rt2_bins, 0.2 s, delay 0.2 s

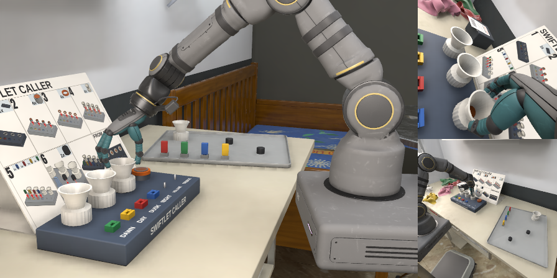R 553 -80 107, -1 0 -100, 92 38 0, 51, tips 13 7 104, 20 71 105, 6 71 105. Base. Camera 315 853 395, 5 -97 -24, -100 -6 1

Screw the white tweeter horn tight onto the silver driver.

0 127 128 126 127 130 66 148 128 128 128 128 128 128 128 128 128 128 128 128
